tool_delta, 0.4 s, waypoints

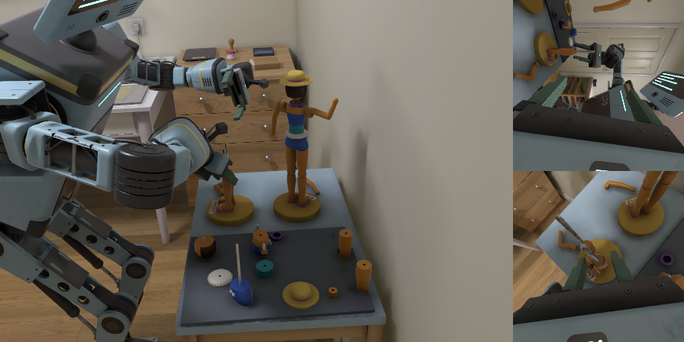R -112 613 1063, 37 79 49, 81 -1 -59, 44. L -100 498 1342, -15 6 -99, -22 -97 -3, 110. Base. Camera 741, -2 49 87, 100 5 0

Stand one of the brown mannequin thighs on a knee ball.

R501506461500500500500 L500500500 B500500500
